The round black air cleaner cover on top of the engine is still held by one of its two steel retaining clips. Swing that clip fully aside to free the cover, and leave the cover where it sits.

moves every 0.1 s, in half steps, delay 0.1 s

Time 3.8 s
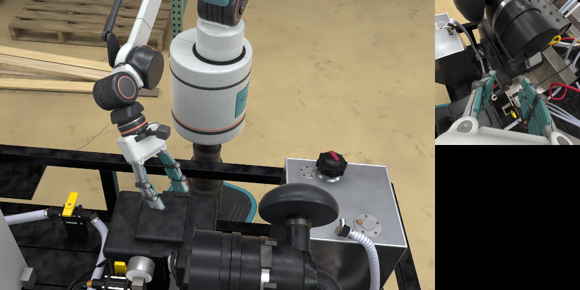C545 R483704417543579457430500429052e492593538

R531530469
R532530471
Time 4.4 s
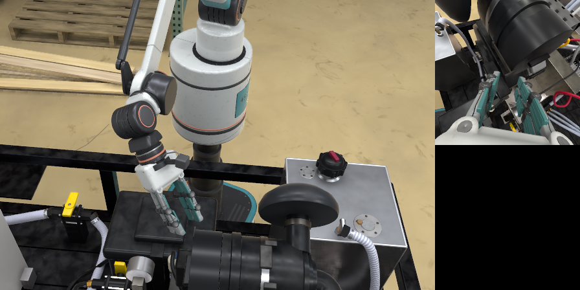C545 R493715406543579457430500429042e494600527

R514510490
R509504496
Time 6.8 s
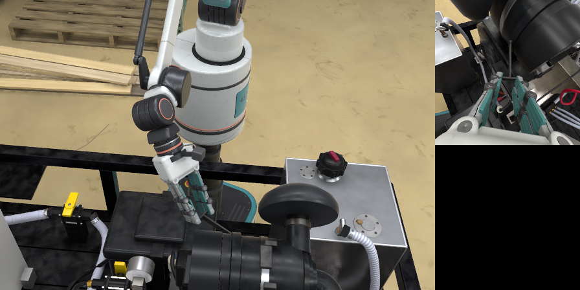C545 R501718417541580455427500432029e498595532

R526498522
R511498512
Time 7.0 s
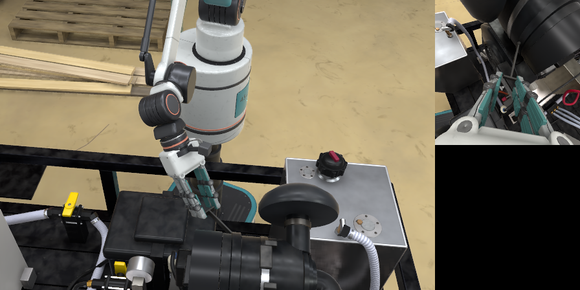C545 R504717421542580456428500431033e500594534

hold
hold
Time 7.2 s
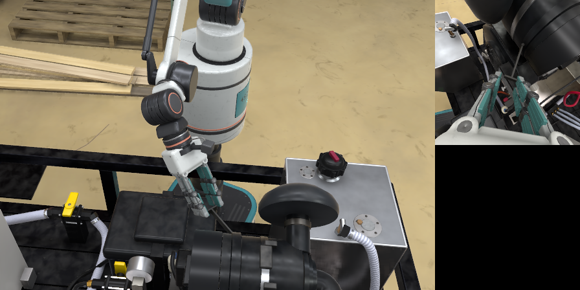C545 R505717421542580456428500430034e500593534

R505494511500496500516
R500484515
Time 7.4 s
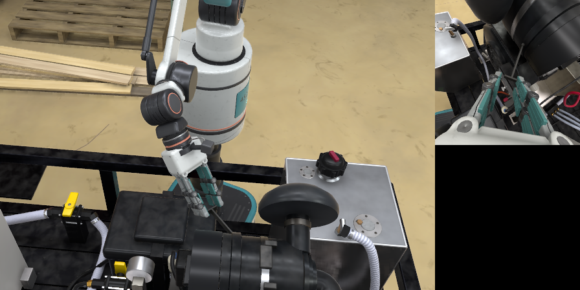C545 R505717421542580456429500430035e500593534

R485470520
R472458530501498498540
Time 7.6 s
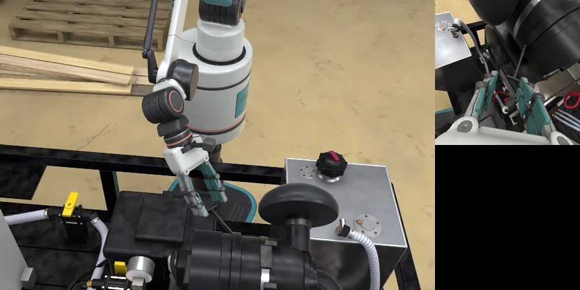C545 R506716423543580457430499429051e500592536

R468448543
R466444554500500500500
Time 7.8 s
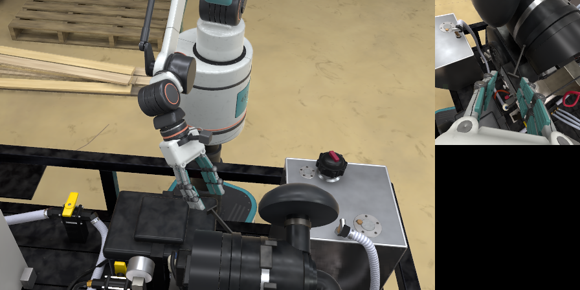C545 R503712426543580458430500429061e500590539

R469452557
R476462551
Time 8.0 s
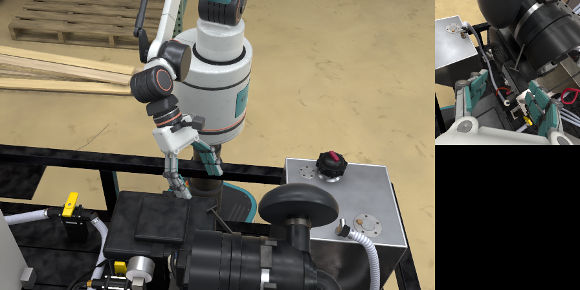C545 R499706431543580458430500429091e500586546

R483474537
R490486525
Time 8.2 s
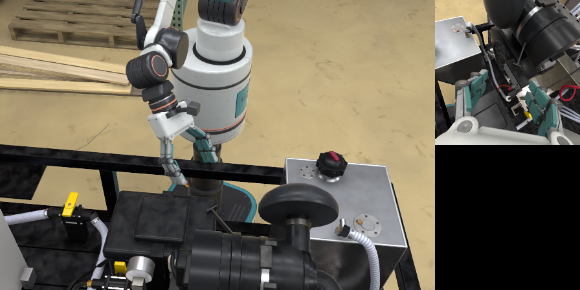C545 R496702437543580458430500429091e500583552

R495494514
hold
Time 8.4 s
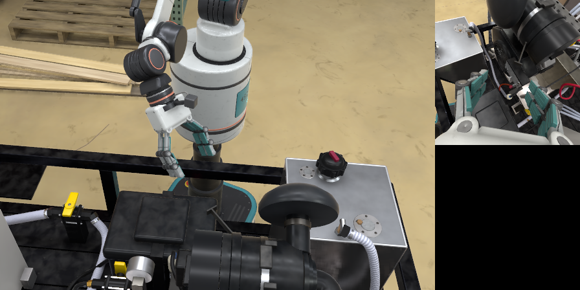C545 R495700440543580458430500429091e500582555

hold
hold
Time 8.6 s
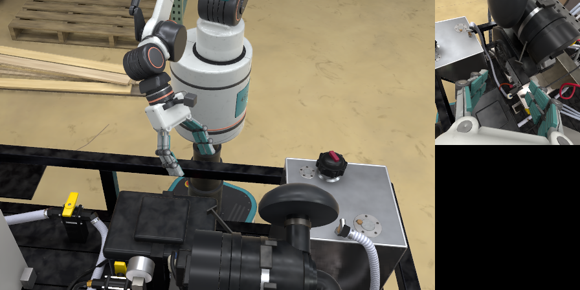C545 R495700440543580458430500429091e500582555

hold
hold
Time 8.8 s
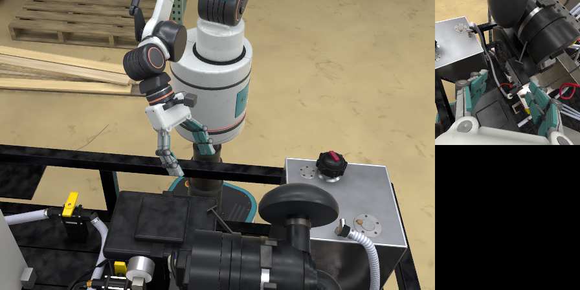C545 R495700440543580458430500429091e500582555

hold
hold
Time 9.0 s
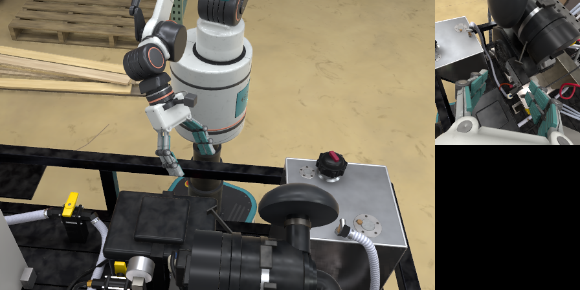C545 R495700440543580458430500429091e500582555

hold
hold
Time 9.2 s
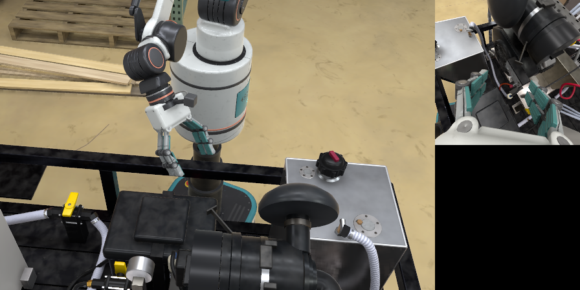C545 R495700440543580458430500429091e500582555

hold
hold
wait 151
done
